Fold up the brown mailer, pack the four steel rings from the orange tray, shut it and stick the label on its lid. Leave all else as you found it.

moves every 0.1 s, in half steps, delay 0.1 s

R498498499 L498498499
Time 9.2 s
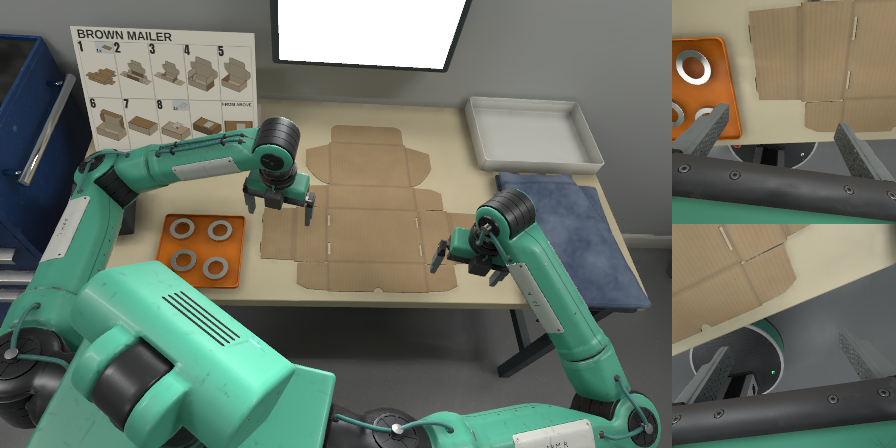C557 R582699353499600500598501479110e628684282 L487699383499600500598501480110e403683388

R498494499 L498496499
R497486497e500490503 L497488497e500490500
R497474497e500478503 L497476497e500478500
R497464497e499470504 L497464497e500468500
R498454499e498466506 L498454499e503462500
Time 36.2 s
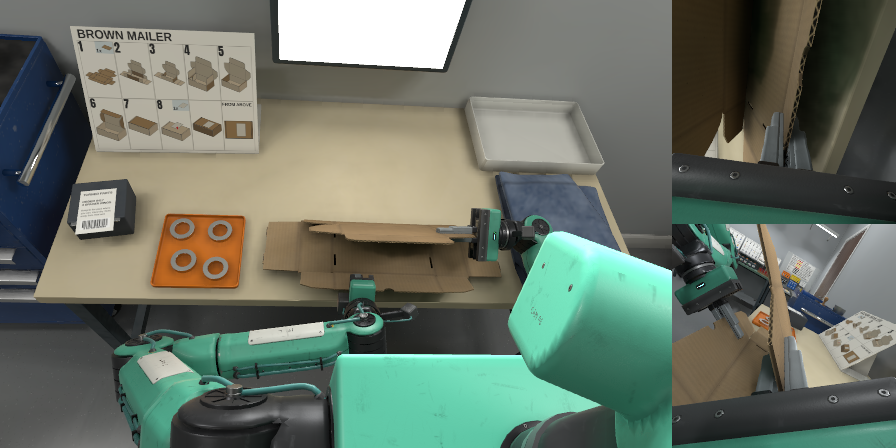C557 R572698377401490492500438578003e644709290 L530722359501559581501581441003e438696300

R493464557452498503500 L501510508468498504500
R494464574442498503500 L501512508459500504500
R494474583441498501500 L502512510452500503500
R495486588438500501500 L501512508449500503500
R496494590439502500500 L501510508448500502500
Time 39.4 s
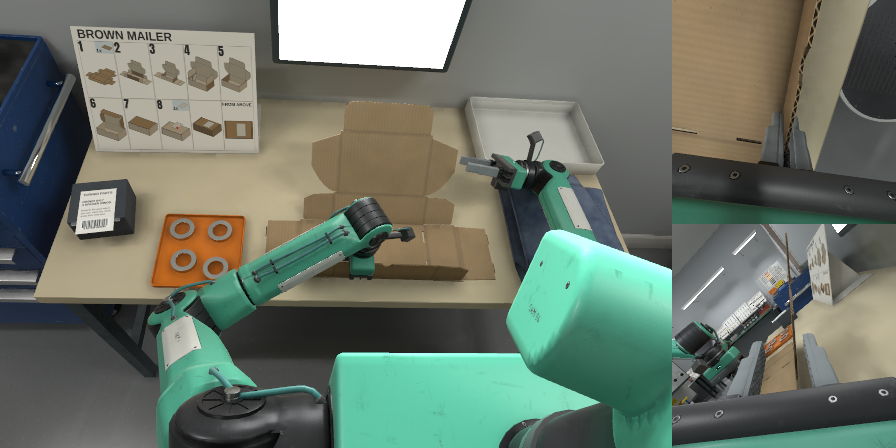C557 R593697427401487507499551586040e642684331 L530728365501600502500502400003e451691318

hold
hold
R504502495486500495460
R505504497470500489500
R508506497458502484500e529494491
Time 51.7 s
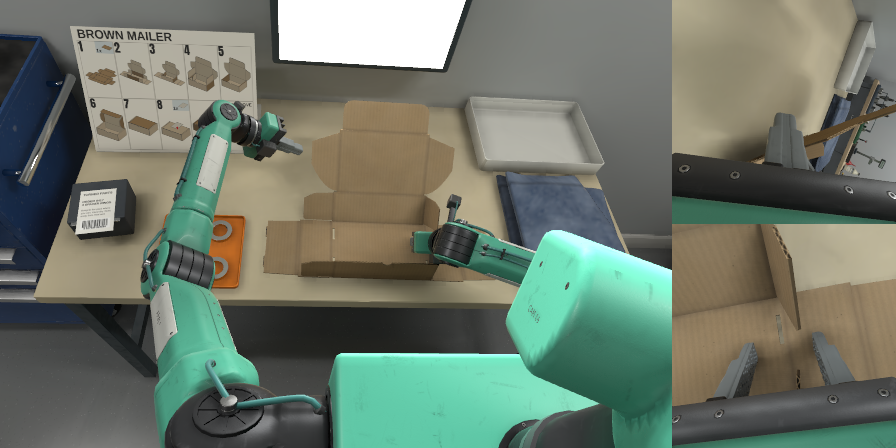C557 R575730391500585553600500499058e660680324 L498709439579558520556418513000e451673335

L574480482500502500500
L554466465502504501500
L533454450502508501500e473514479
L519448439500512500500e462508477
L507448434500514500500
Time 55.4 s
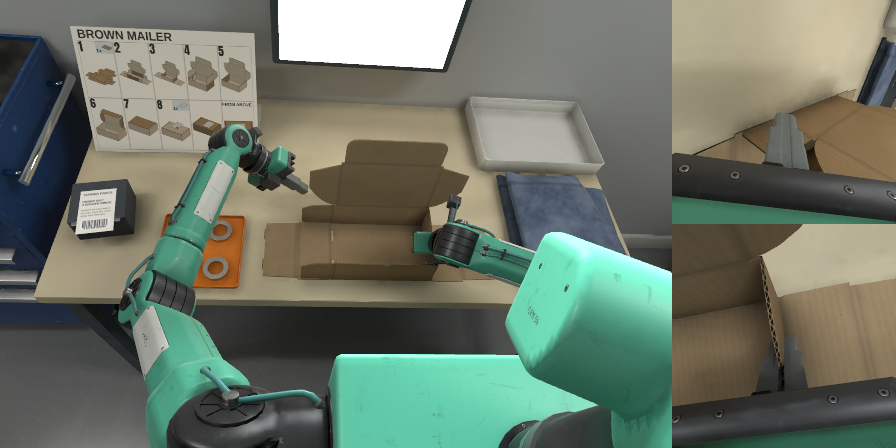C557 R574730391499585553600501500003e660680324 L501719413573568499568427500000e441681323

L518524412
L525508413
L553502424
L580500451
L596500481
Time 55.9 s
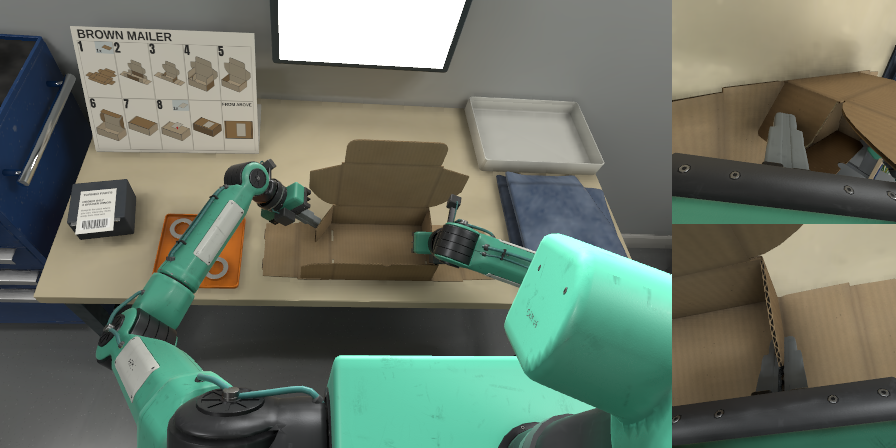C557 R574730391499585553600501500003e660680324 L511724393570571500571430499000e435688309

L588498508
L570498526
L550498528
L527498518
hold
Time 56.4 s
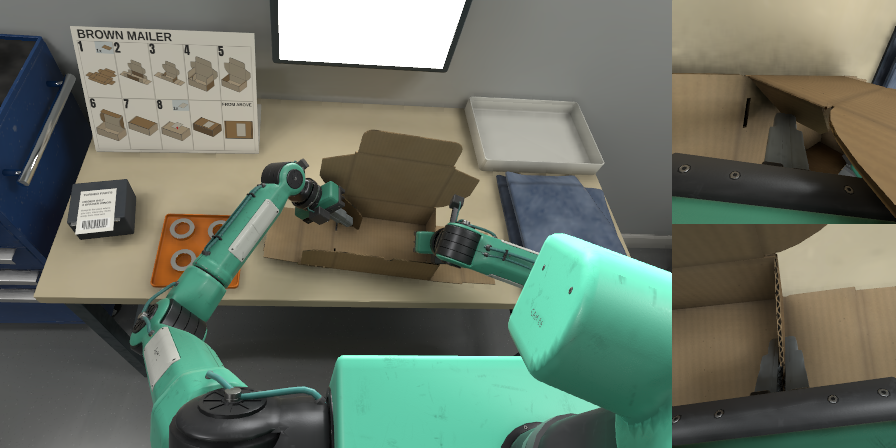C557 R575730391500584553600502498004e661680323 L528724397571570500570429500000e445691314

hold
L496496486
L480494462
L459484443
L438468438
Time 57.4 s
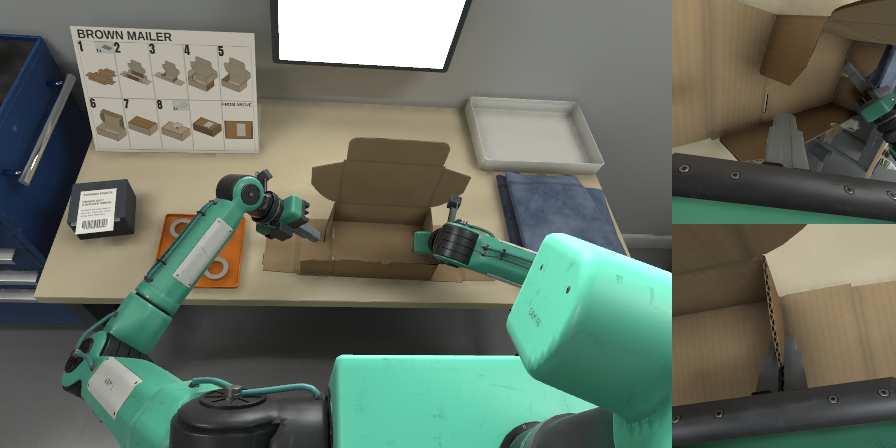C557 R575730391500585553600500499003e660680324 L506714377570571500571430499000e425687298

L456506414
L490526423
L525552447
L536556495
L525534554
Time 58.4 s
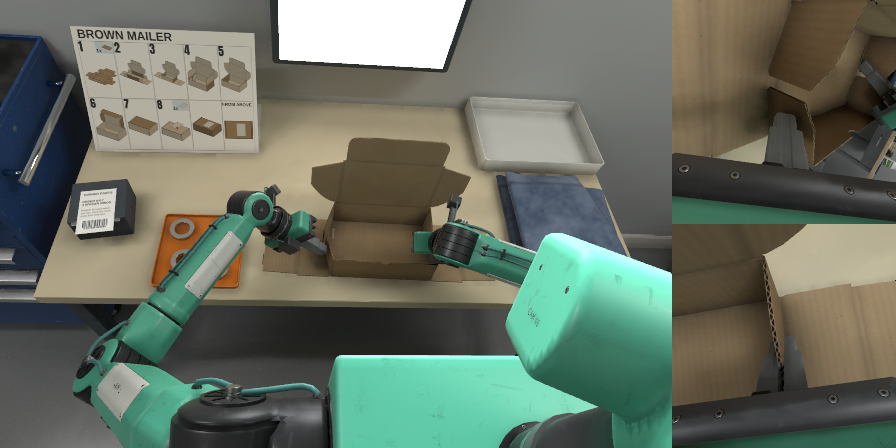C557 R575730391500585553600501499003e660680324 L515724377570571499571429499000e429691296

L574498467
L546498466
L521498482
L505500494
hold
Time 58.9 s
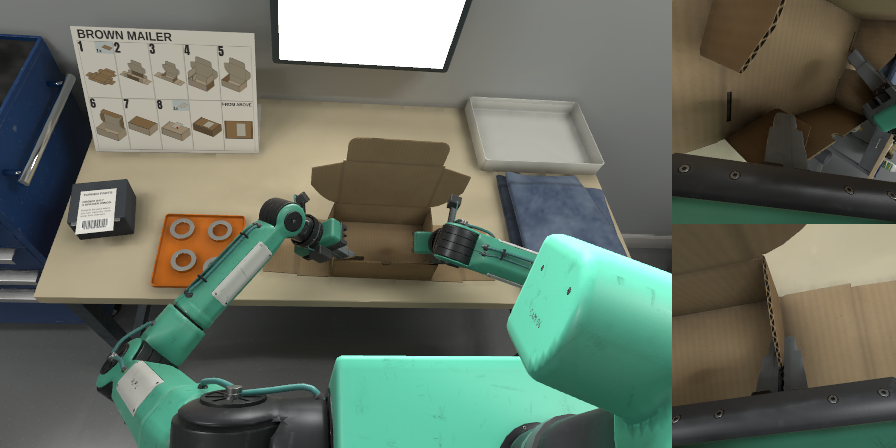C557 R575730391500585553600501499003e660680324 L528724372570571499571430499000e435695298

L494496510
L487488534
L471474546
L453460544
L437448533501500498500
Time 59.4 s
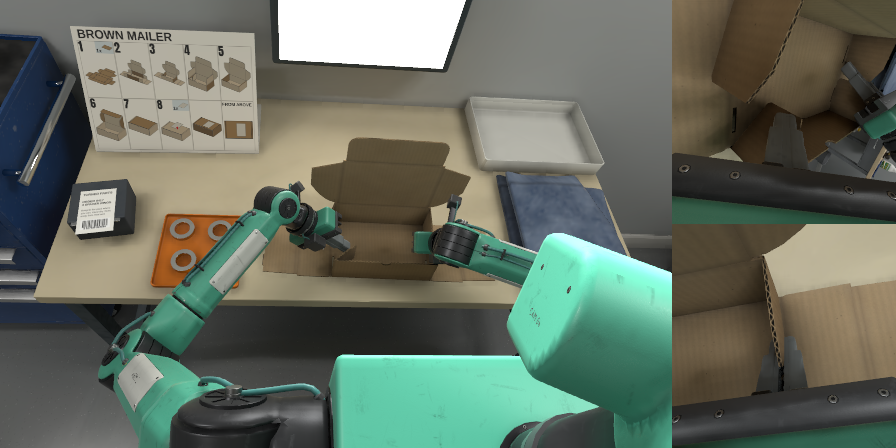C557 R575730391500585553600501499003e660680324 L524721379571571499571429499000e436694301

L432442517501500496500
L424450508500500494500
L417468504500500494500
L431486503500500494500
L465494501
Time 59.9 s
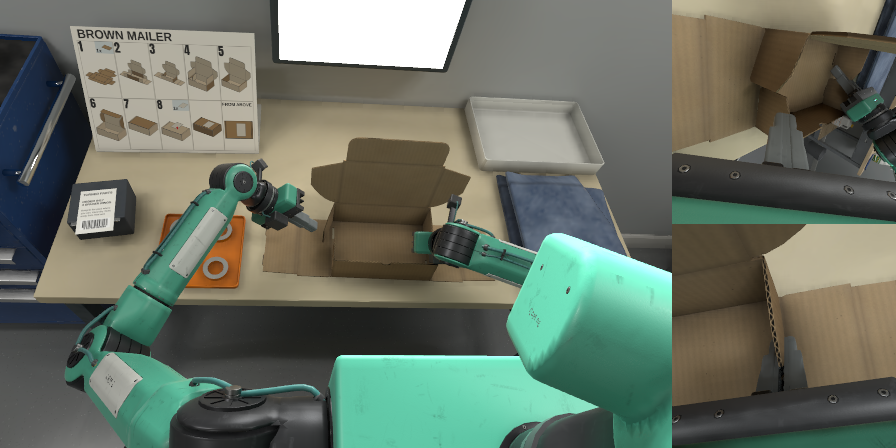C557 R575730391500585553600501499003e660680324 L504709383573568500568427499000e426686301

hold
hold
hold
hold
L462498501
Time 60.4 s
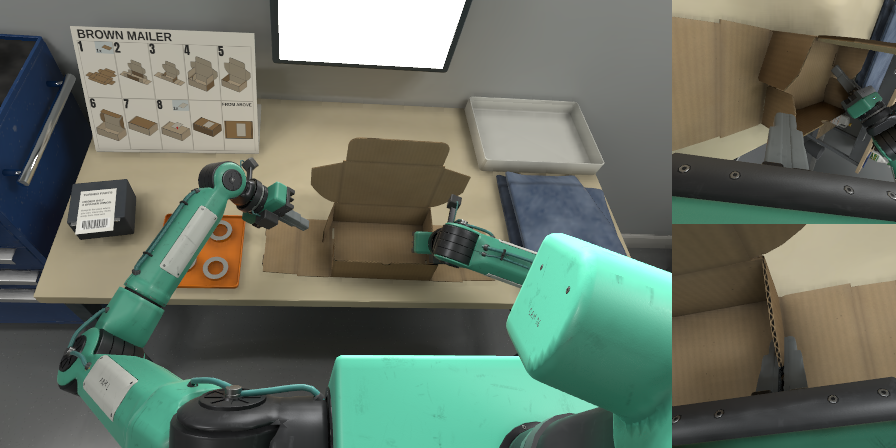C557 R575730391500585553600501499003e660680324 L502709383574567499567426499000e424685299

L424496502500500497500
L404496504500500494500
L408498502
L419498504500500497500
L438498501
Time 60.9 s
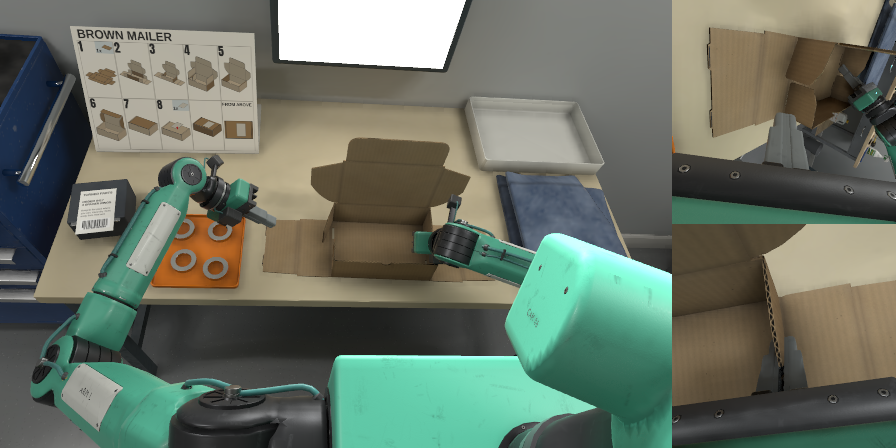C557 R574730391500585553600501499003e660680324 L482708384576565499565424499000e418682295

L466500499
L489498498
hold
hold
R501484498 L482512500500500494540
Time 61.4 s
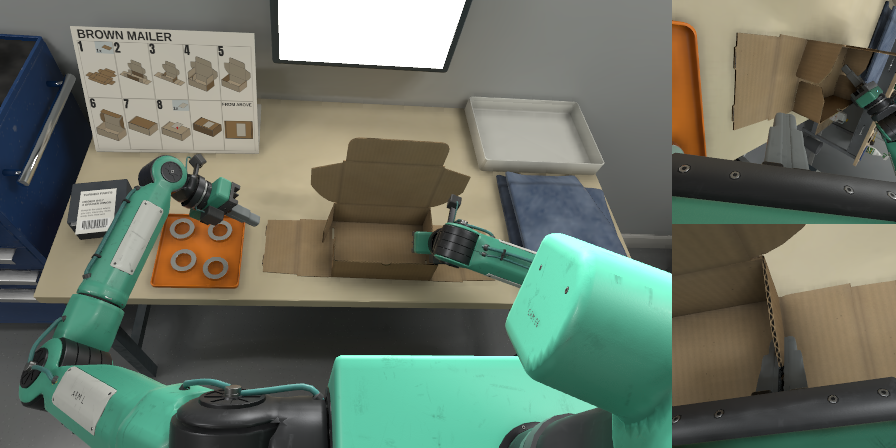C557 R574730391500585553600501499003e660680324 L475708384576565499565424499000e415680293

R501452498501500498500 L462522501499500489540
R499414502500500500500e506468524 L459522499500500484540
R498394499499500502500e508460531 L470514498502500483529
R501390498e506460529 L486508498500500484500
R503396500e502464528 L500500497499500486500
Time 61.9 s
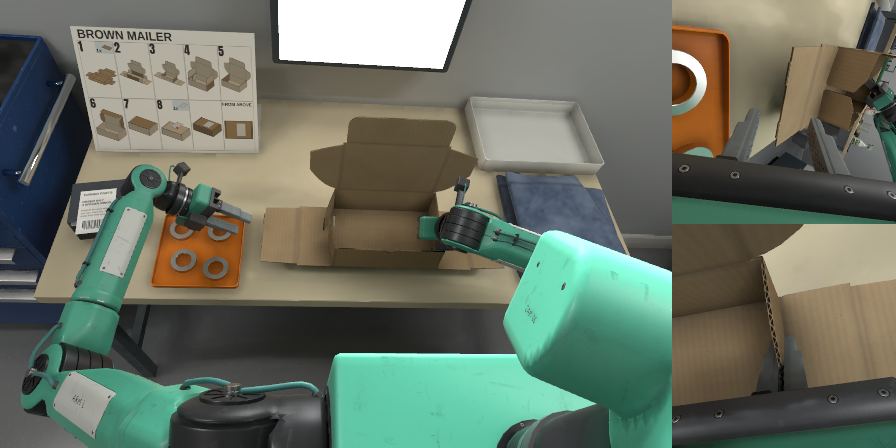C557 R574712391500584554600500500003e661675328 L467713384584555499555416499050e416681291

R503414500e499470523 L518494497499500483500
R501440498e498478517 L537492498500500479500
R501470498 L561488497501500474500
R501498498 L581486496500500473500
R503524497500500497500 L588486497498500472500e542536507
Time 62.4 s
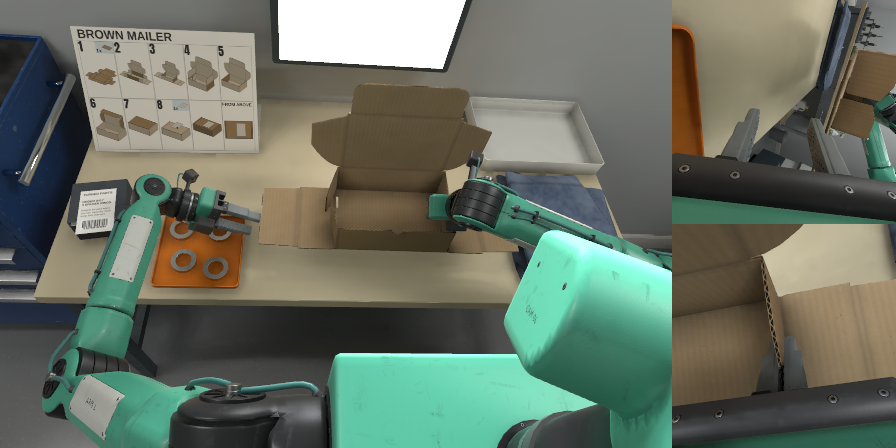C557 R574697391500585553600500500003e661668333 L476711384593538499538407499050e420686291

R503542497 L583488496499500470500e544534507
R500546497501500496500 L578496496500500476500
R493542496 L579502495502502483500
R488538495 L575506494501502493500
R495540496 L561508497500500500500
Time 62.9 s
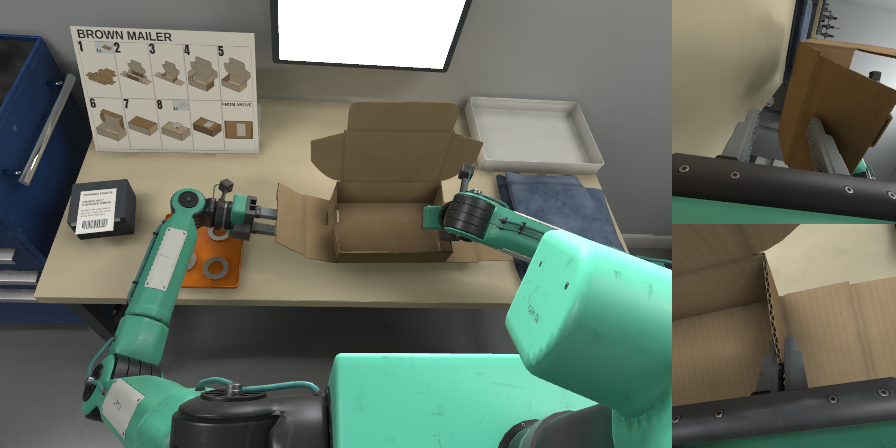C557 R575707392504585553600496498003e660671331 L495710384598518498518402499050e431695292

R494544495 L551514497501500508500
R497548497 L540514497500500516500
R497550497 L532510496500500524500
R498550496500500503500e499514489 L531504498501500530500
R501546496500500503500 L537498498502500534500
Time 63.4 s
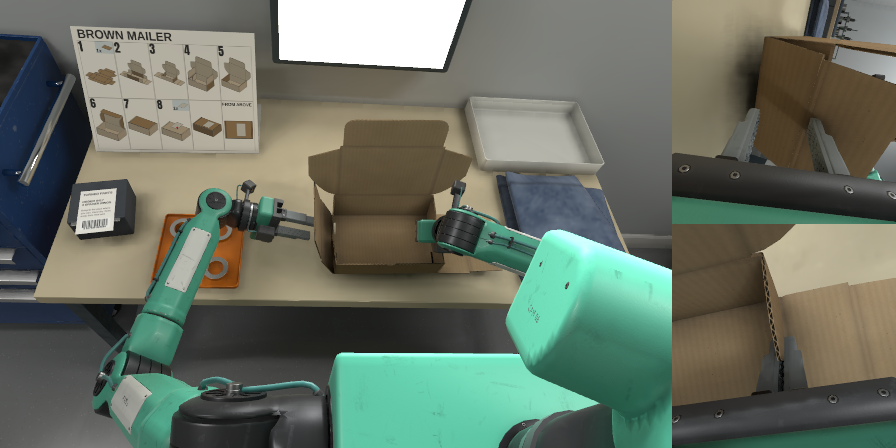C557 R574720392502585553600498500002e660676327 L507713383595530498530405499050e434696293

R504540498500500503500 L544496498501500538500
R501532498 L548500497501500538500
R500524497500500500500 L545504497501500538500
R500516497500500500500 L540508497501500538500
R501512498 L535512496500500537500
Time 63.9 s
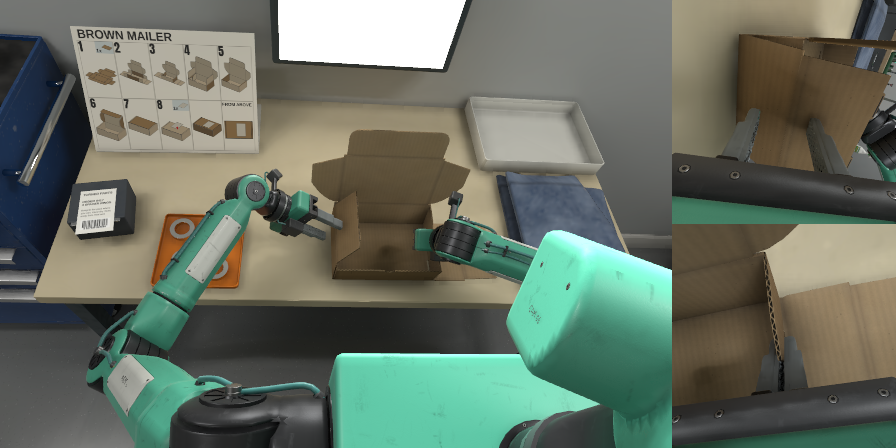C557 R574728391499585552600501499003e660679324 L517714383580560499560420499049e432691300

L528512495500500537500
R498508499 L518512497501502538500
L510510498501502538500
L507512498501500538500
L505514497501500538500
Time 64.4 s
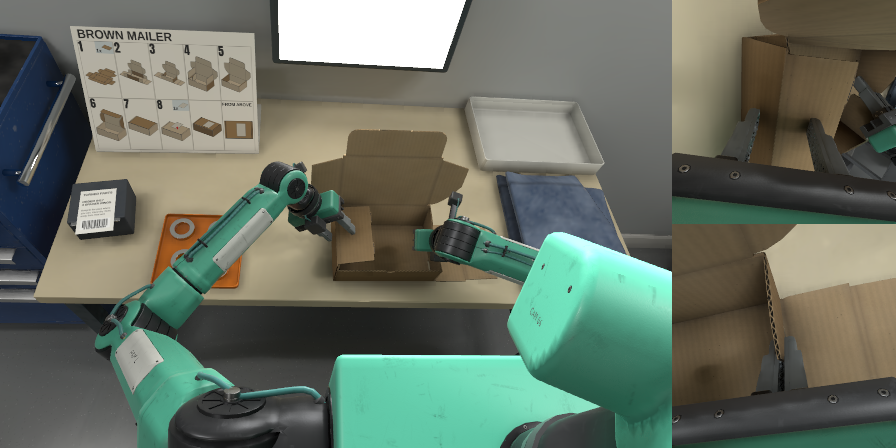C557 R575728391500585552600501499003e660679324 L522717383555584499583445498050e434686311

L504520498500500540500
L503526497499500541500
L501534496499500541500
L498544496499500541500
R498510499 L493558496500500543500
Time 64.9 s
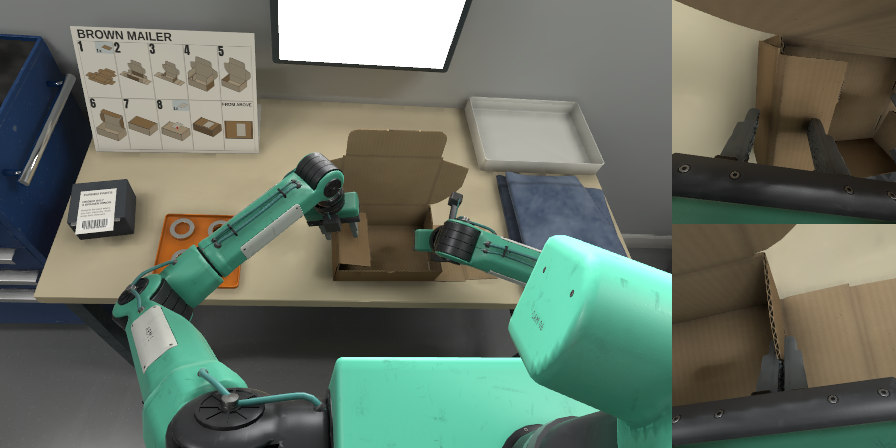C557 R575728391500585552600501499003e660679324 L522718383525597501597475498051e440682321

L488576495499500541500
L483594496498498538500
R499504504500500500500 L499504504498500499503
L499502504498500496500
L499504504502500504497
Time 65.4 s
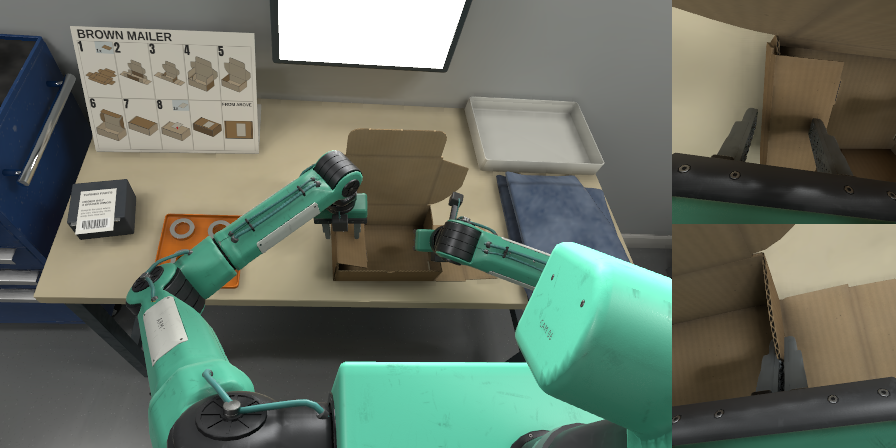C557 R575728392500585553600501499003e660679325 L522717384516599500599484497054e444680326

hold
hold
L500498497
hold
L500502497
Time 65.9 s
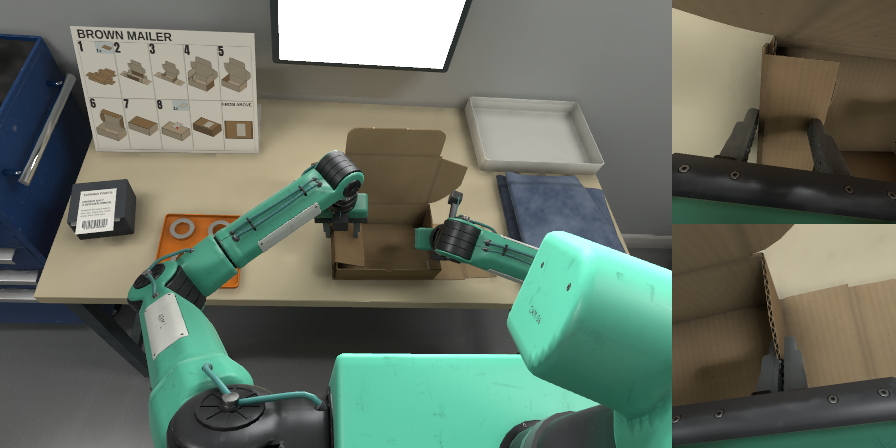C557 R575728392499585552600501500003e660679325 L522719384511599501599489497052e445680326

R501504496 L500506494500498500500
R501506496 L498510493500496500503
R500506494 L497510492499496502500
R500508494 L497512492499496502495
L497512492500498503500
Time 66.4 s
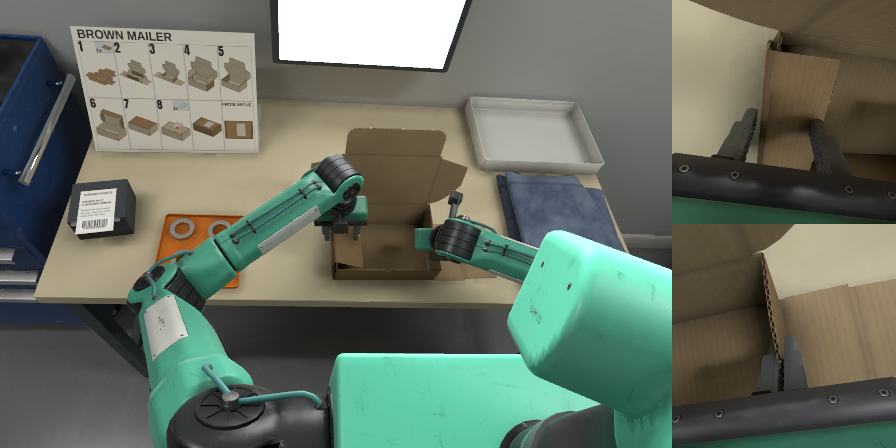C557 R575728392499585552600501500002e660679324 L522720383511599501599489500055e445681326

R500510494 L498512493500498503500
L497512495500498503505
L495514496499498504500
L495512496
L497512497500500503500
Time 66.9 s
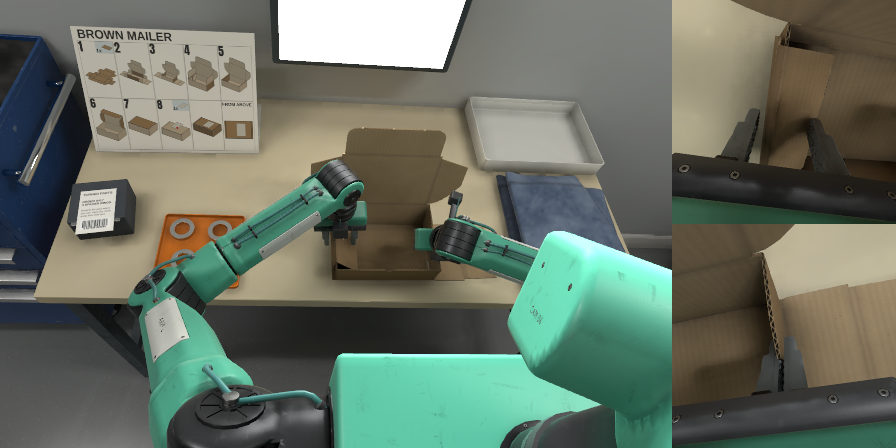C557 R575728392499585552600501500002e660679324 L522724382508600501600492502050e445682325

L496512499500500503500
L496512499499500504500
L496514499500500506500
L494514498500500506500
L493516499500500506500
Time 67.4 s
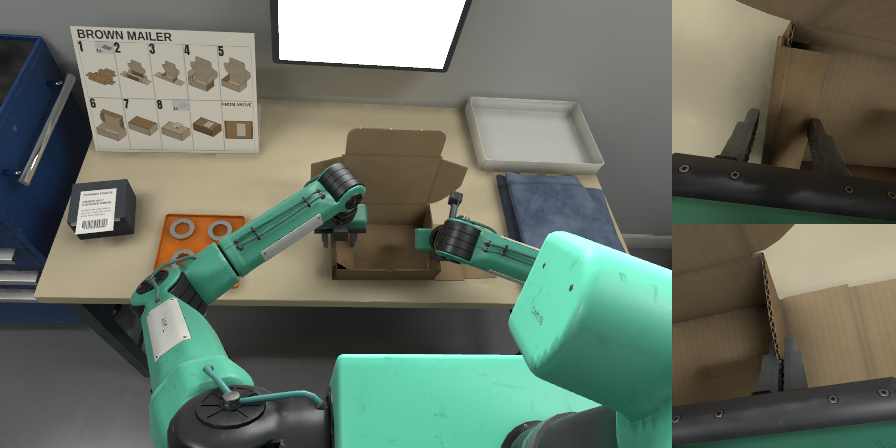C557 R575728392499585552600501500003e660679324 L521726382506600501600494502051e446682324

L491516498499500507500
L491518498499500507500
L490520499501500508500
L489522498501500508500
L489520498501500508500
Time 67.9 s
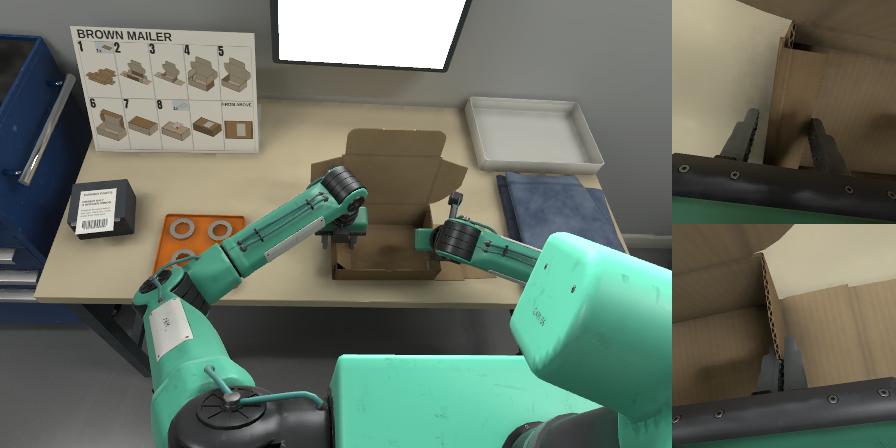C557 R575728392499585552600501500003e660679324 L521728382503600501600497502051e446682325

L489518498499500507500
hold
hold
hold
R500512494
R501514493
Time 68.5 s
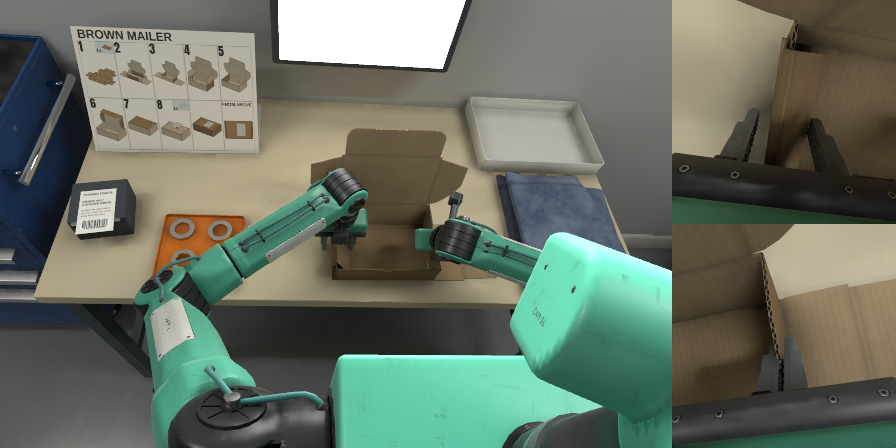C557 R575729392499585552600501500003e660679324 L520730382502600500600498502051e447683325

R499518492 L491508498
R499520492
hold
hold
hold
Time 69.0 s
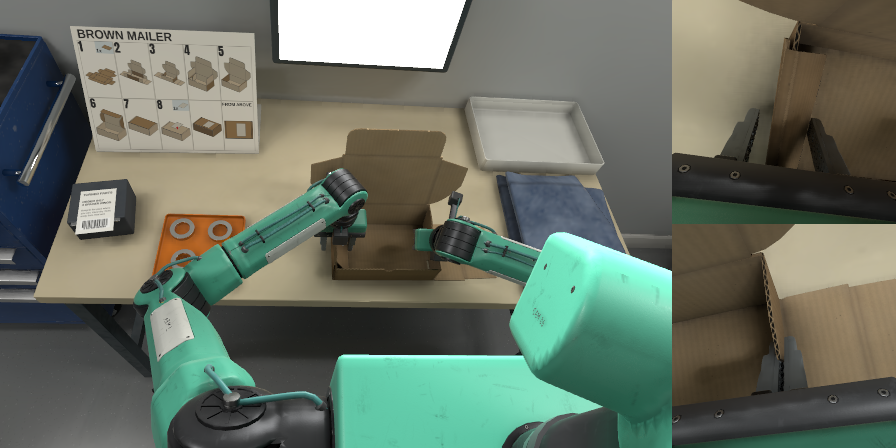C557 R575729392499585552600501500003e660679324 L520730382501600500600499502051e447683325

hold
hold
L498488499500500497500
L503472500499500492500e490490502
L504462501502500486500
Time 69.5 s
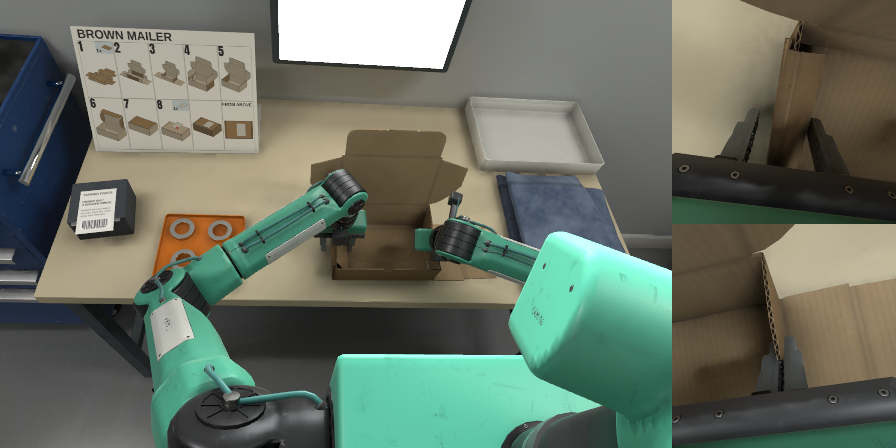C557 R574729392499585552600501500003e660679324 L520730382501600500600499502051e446683324

R502520494 L506460500501500480500
L504462498501500474500
L503466500500500473500
L501478498500500482500
hold
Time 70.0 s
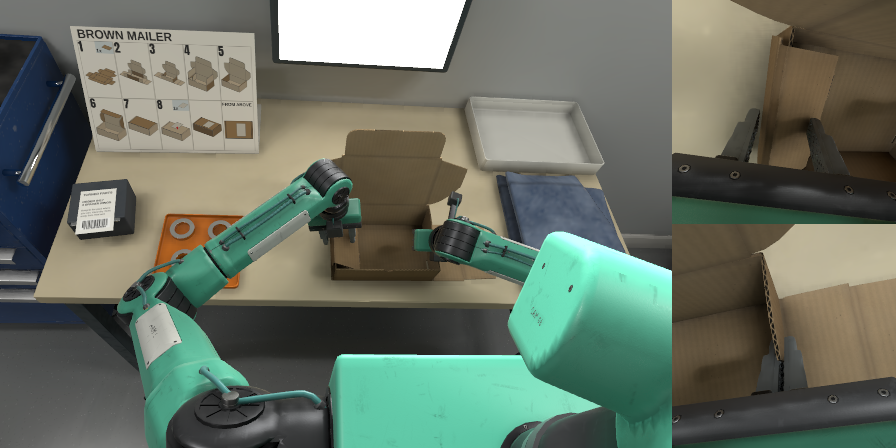C557 R574729392499585552600501500003e660679324 L521721382520598501598480502050e441682321

hold
hold
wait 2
L500502500
hold
hold
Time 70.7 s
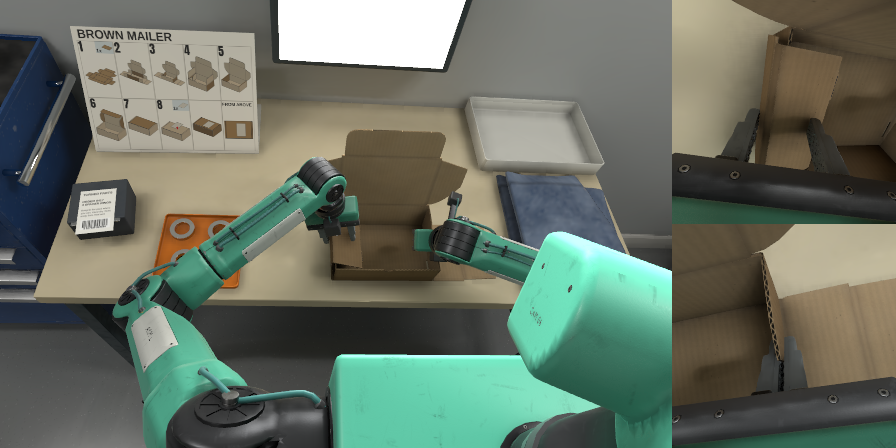C557 R574729392499585552600501500003e660679324 L521720382524597501597476502050e440682321

hold
R502520494504502498506
hold
hold
R502518494503500500506
L501500498
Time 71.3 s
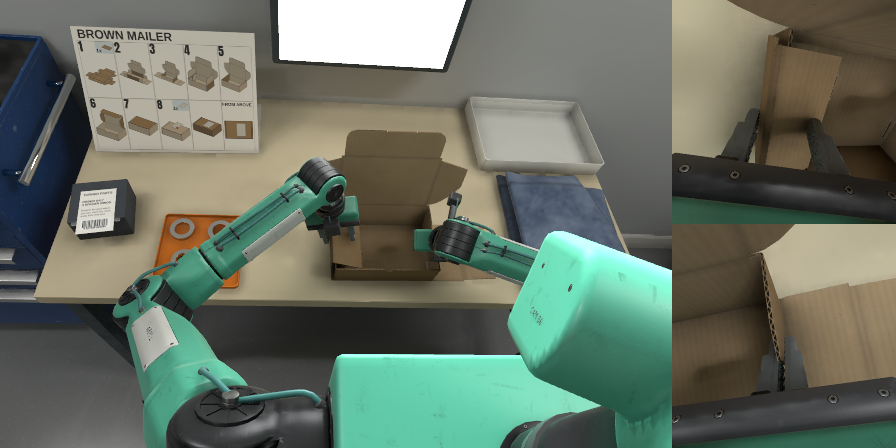C557 R574729392499586552600501499003e660679324 L521720382523597501597477502050e440682321

hold
hold
L500510497501502508500
L498522496500502516500
L497528495499500520500
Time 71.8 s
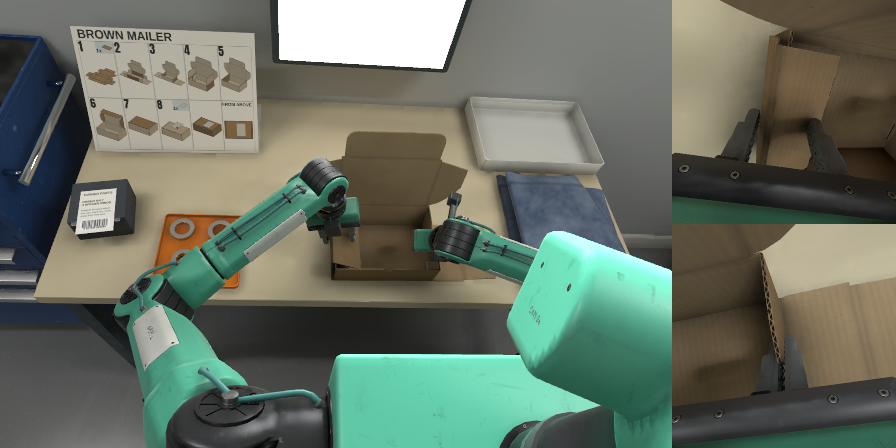C557 R574729392499586551600501500003e660679324 L521722382518598501598482501050e441682322

L495528496499500520500
L494526498500500518500
L493524499501500517500
L491524498501500514500
L493522499501500511500
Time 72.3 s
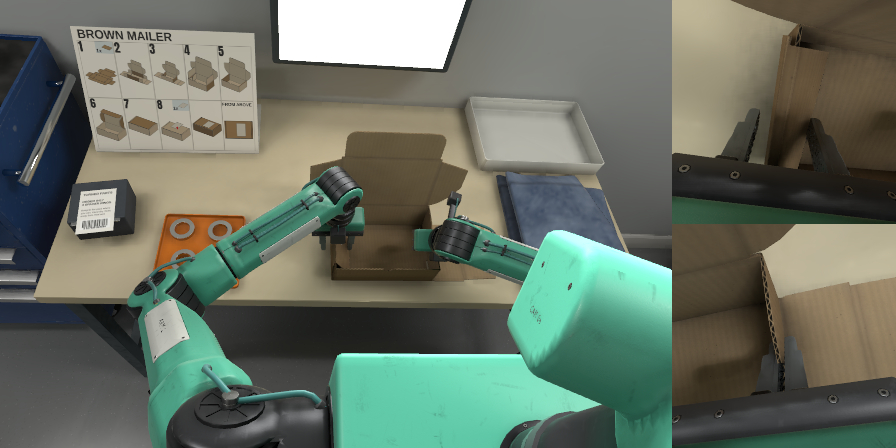C557 R574729392499586551600501500003e660679324 L519728382504600500600496502050e445682324

L496516499501500508500
hold
L498500499
hold
L498498499500500500460
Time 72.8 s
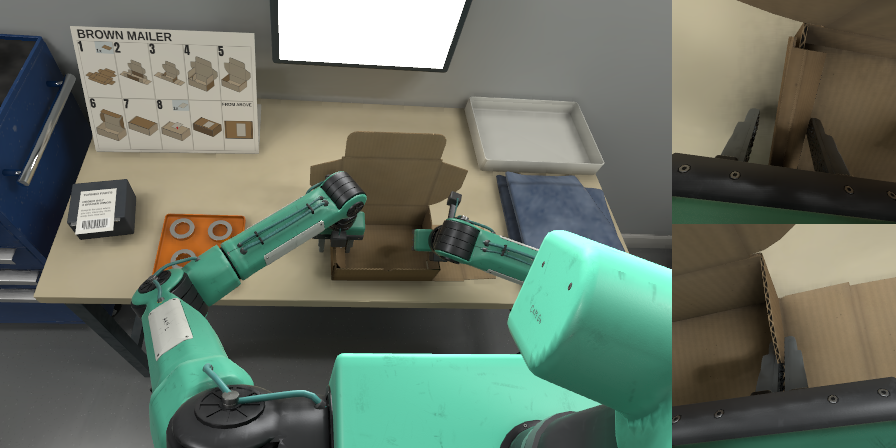C557 R574729392499586551600501500003e660679324 L519731382499600501600501502050e446682324

L498496499500500500460
L496494499500500500464
L496494499
L498494499
L496492499
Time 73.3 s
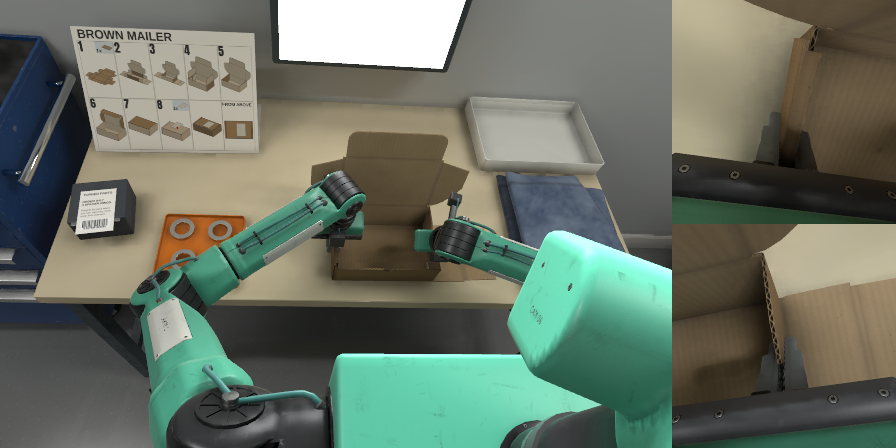C557 R574729391499586551600501500003e660679324 L518731382499600501600501502009e446682324

hold
L496494499
R503514497
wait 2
L497502500500502497506
L497510500
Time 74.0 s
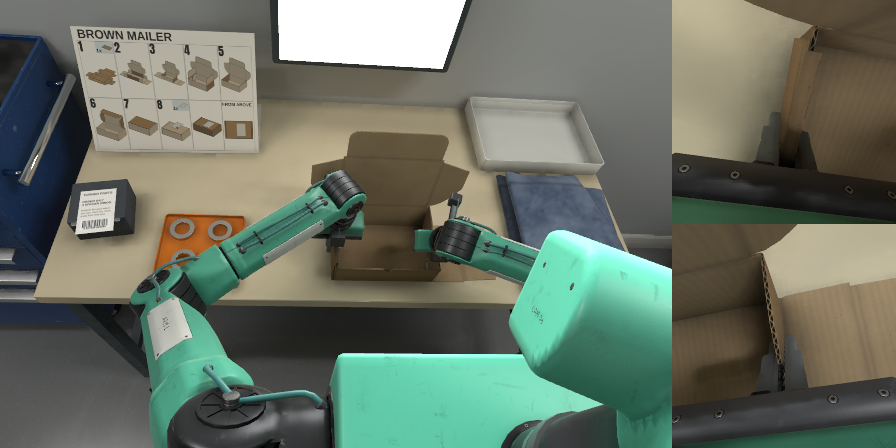C557 R574730391499586551600502500003e660679324 L518730381498600501600502502009e445682324

L496514499
L496516499
L496524499500500500500
L496528499
L496524499
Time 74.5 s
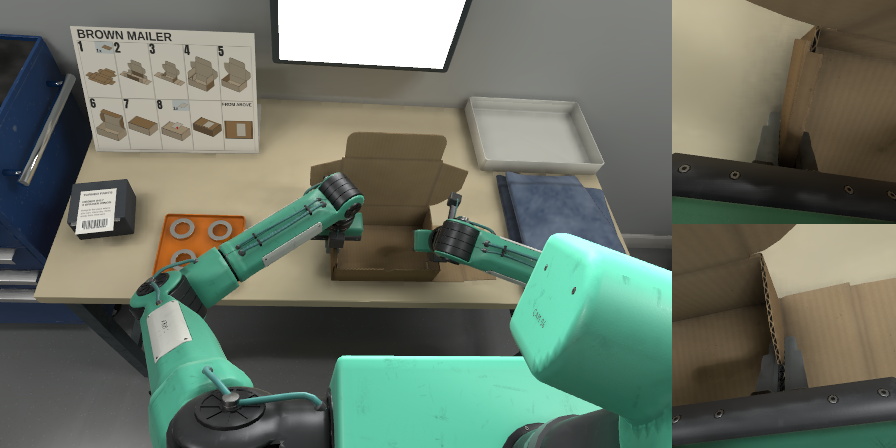C557 R574730391499586551600501499003e659679324 L518733382499600501600501503009e445683324

hold
hold
L496520499500502500504
L496524499
L496526499
L496530499
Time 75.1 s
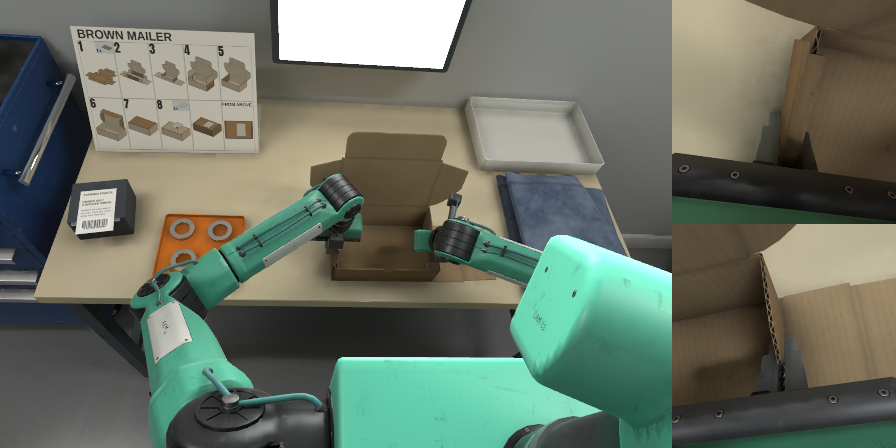C557 R574730391499586551600501499003e659679324 L518733382500600501600500502009e446683323

hold
hold
R503514497506500500508 L497516497500502500514
L498504496500502500503
L501494496
L504484495
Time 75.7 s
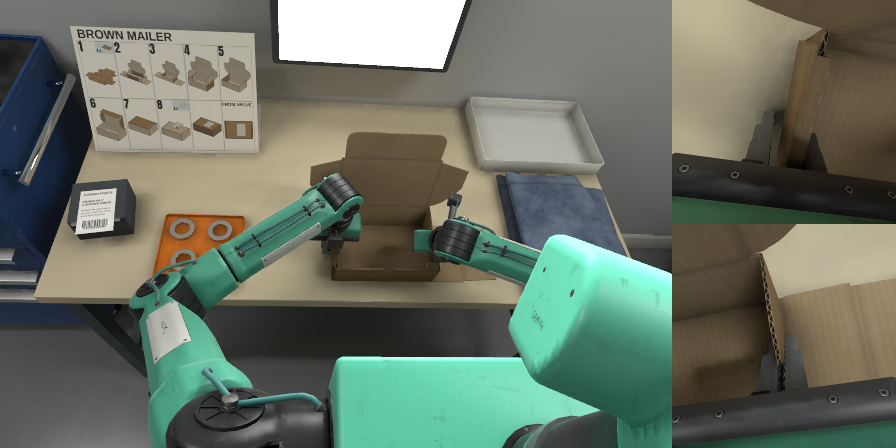C557 R574730391499586551600501499003e660679324 L517733382500600501600500501017e445683323

R503512497 L500476497
L498478499
L498488499
hold
L498498499
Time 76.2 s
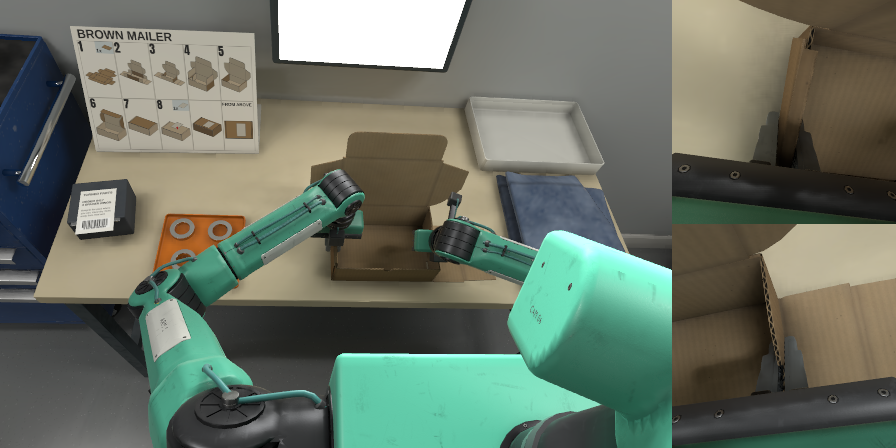C557 R574730391499586551600501500003e660679324 L518729381500600501600500501012e445682324

hold
L498498499499500502488
hold
hold
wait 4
L498504499
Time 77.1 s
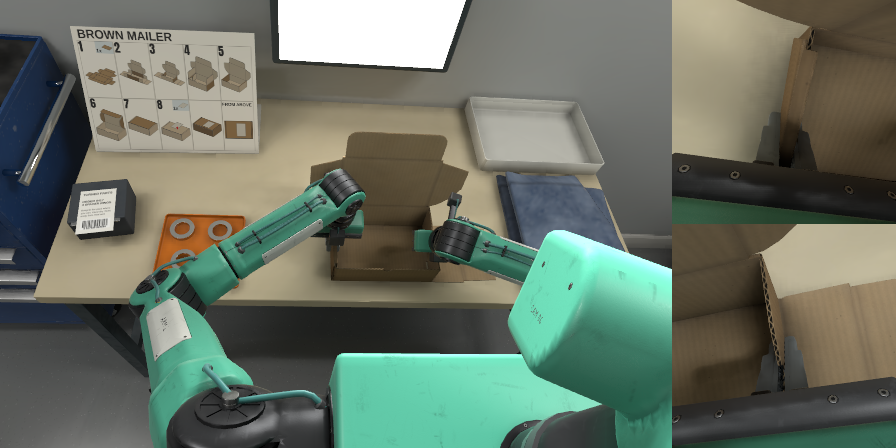C557 R574730391499586551600501499003e660679324 L518729381499600500600501502009e445682324

L498510499e497496500
L498514499
L498520499
L498526499
L498532499
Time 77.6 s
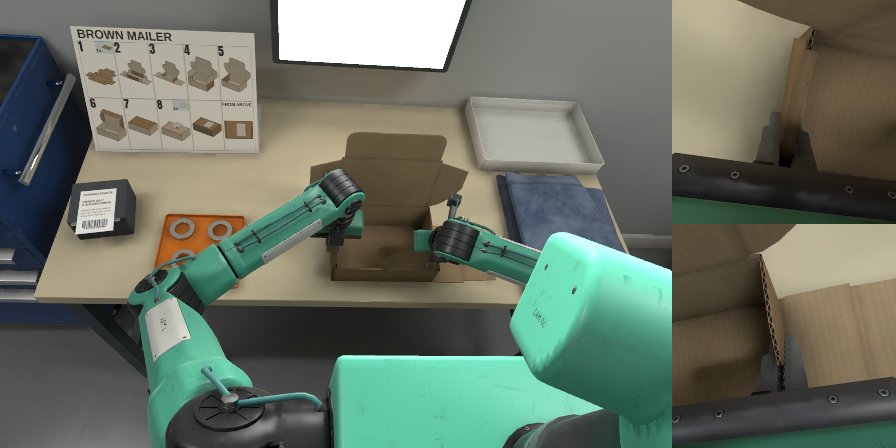C557 R574730391500586551600501499003e659679324 L518730381499600500600501502009e445681324

L498538499
L498542499
hold
L498530496
hold
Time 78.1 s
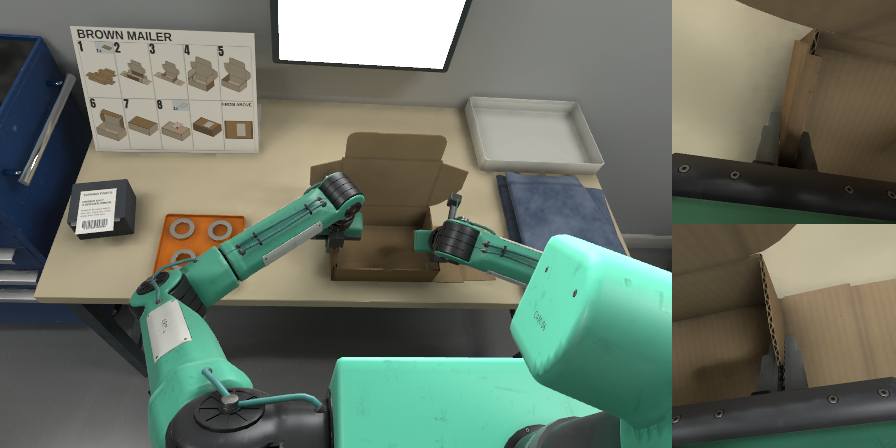C557 R574730391499586551600501499003e659679324 L518732382499600501600501502009e446682324

hold
L498512496500502500515
L497500497
L500484503514502499488
L500480506528500501500
L500484506537500500500
